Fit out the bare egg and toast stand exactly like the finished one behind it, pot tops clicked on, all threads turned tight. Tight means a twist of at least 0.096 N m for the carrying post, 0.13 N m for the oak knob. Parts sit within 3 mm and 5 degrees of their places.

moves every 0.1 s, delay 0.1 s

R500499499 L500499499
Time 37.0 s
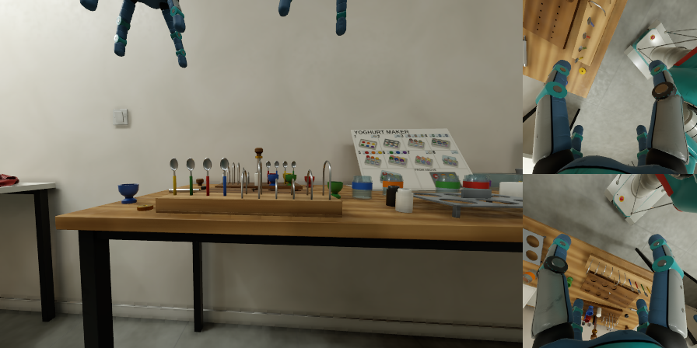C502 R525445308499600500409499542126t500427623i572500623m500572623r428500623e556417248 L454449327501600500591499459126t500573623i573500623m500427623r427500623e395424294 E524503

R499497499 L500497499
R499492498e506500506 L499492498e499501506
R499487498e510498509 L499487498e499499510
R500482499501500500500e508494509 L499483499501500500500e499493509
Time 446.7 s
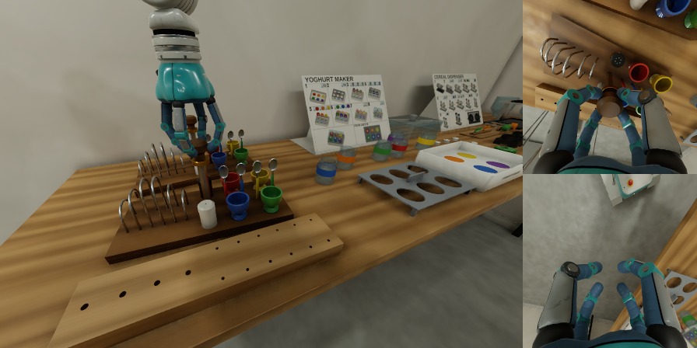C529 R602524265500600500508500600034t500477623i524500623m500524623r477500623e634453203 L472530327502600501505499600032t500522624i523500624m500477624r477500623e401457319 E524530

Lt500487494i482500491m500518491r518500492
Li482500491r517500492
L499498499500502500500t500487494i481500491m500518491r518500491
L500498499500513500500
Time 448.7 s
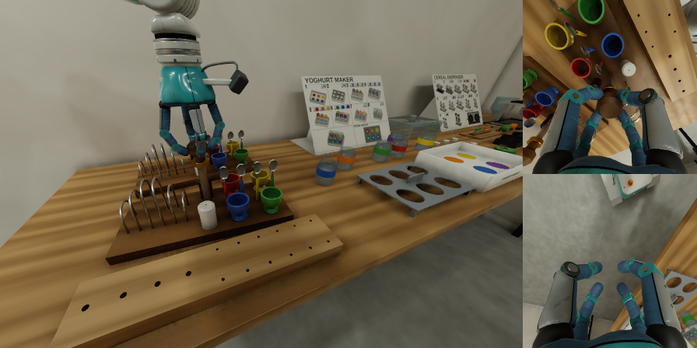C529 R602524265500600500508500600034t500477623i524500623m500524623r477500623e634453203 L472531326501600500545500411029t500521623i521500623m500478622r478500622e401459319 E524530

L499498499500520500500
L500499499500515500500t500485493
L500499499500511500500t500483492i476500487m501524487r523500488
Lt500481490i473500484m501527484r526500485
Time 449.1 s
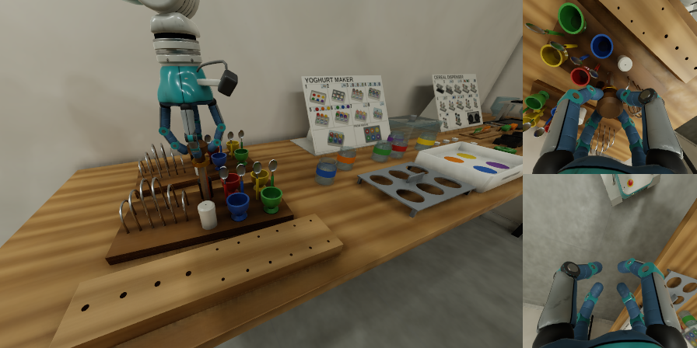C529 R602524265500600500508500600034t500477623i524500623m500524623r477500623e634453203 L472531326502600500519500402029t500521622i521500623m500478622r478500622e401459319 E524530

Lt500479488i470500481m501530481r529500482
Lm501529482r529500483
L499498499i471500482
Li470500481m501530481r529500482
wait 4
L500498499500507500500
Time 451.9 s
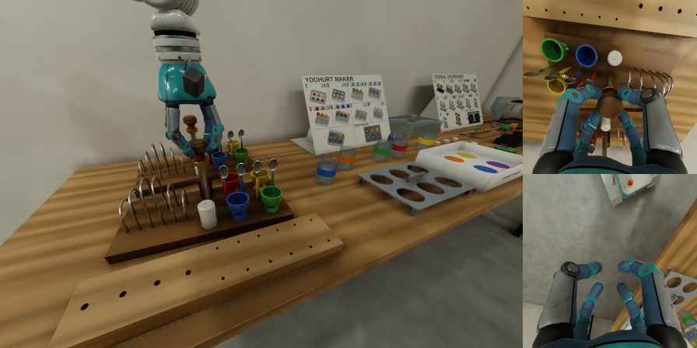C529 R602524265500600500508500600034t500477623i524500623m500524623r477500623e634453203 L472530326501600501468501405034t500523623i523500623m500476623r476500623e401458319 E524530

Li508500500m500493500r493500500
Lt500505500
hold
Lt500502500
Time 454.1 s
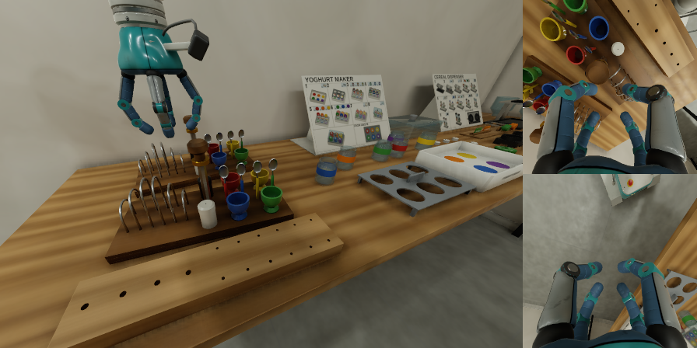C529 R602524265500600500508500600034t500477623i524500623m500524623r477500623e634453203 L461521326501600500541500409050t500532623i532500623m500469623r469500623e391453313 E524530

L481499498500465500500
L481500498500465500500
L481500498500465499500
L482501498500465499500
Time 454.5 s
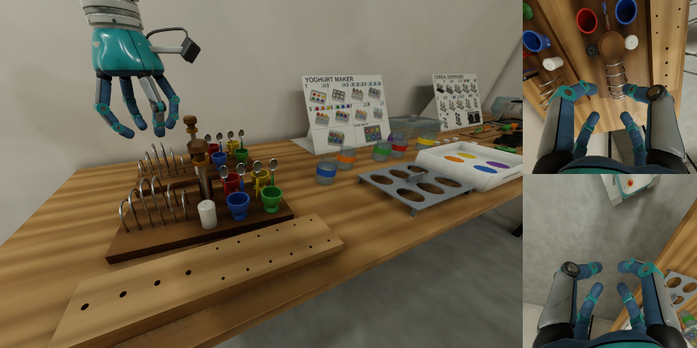C529 R602524265500600500508500600034t500477623i524500623m500524623r477500623e634453203 L453521325501600500582499442050t500532623i532500623m500469623r469500623e384451307 E524530

L482502498500465500500
L484504498500468500500
L488506498500473500500
L493506499500481500500
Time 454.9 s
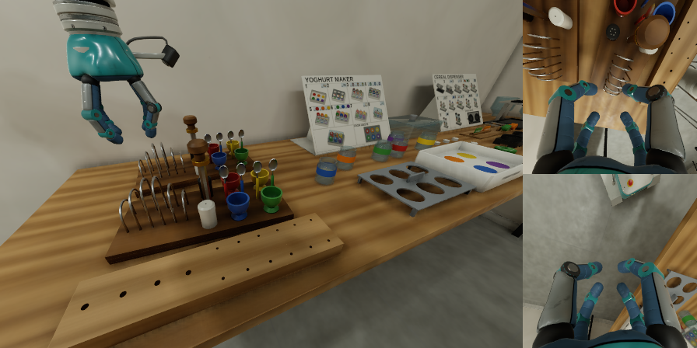C529 R602524265500600500508500600034t500477623i524500623m500524623r477500623e634453203 L445523325502600501599498488050t500532623i532500623m500469623r469500623e378451302 E524530

L497504500500489500500
L499501500500495500500
L500499499500498500500
L500499499
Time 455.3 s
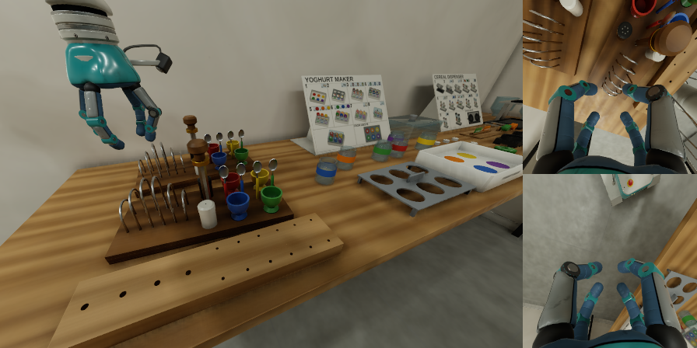C529 R602524265500600500508500600034t500477623i524500623m500524623r477500623e634453203 L444525325502600501600498504050t500532623i532500623m500469623r469500623e377452301 E524530

hold
hold
hold
hold
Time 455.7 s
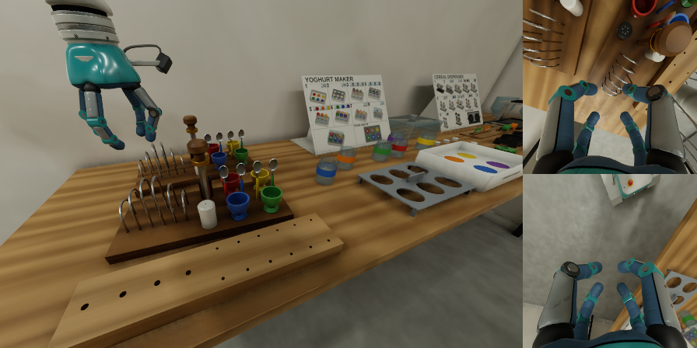C529 R602524265500600500508500600034t500477623i524500623m500524623r477500623e634453203 L444525325502600501600498504050t500532623i532500623m500469623r469500623e377452301 E524530

hold
hold
hold
hold
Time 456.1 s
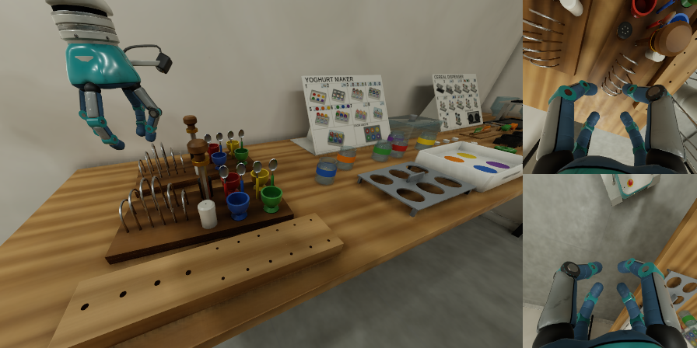C529 R602524265500600500508500600034t500477623i524500623m500524623r477500623e634453203 L444525325502600501600498504050t500532623i532500623m500469623r469500623e377452301 E524530

done
